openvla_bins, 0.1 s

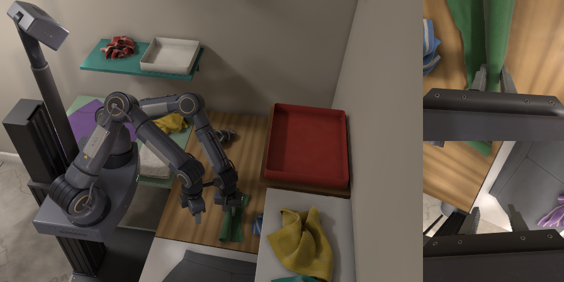R -59 257 1375, 2 72 70, 38 64 -67, 51. L 77 301 1664, 8 72 69, -97 -10 22, 23. Base. Camera 2154, -2 -71 -70

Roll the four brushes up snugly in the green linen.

128 128 128 128 128 128 117 128 127 127 128 128 128 47 128 128 128
